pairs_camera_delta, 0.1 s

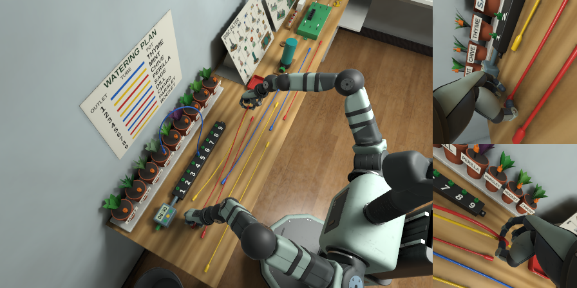R 147 -166 1271, 3 67 74, -77 -46 45, 1, tips 13 29 90, 20 46 92, 6 38 53, -8 35 47. L -94 328 1126, -16 71 68, 89 40 -22, 13, tips 14 -21 90, 14 -57 91, 5 -37 62, -8 -34 55. Base. Camera 1151, -1 -48 -88

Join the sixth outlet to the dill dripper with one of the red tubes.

R: position x=+0 y=+0 z=+0 grip=-1 thumb thumb_x=+3 thumb_y=+9 thumb_z=-4 index index_x=-3 index_y=-9 index_z=-5 middle middle_x=+0 middle_y=+0 middle_z=+0 ring ring_x=+0 ring_y=+0 ring_z=+0 | L: position x=+3 y=-14 z=-12 grip=-1 thumb thumb_x=+0 thumb_y=-1 thumb_z=+0 index index_x=+0 index_y=+1 index_z=+0 middle middle_x=+0 middle_y=+0 middle_z=+0 ring ring_x=+0 ring_y=+0 ring_z=+0 | base forward=+0 left=+0 turn_left=+0.0
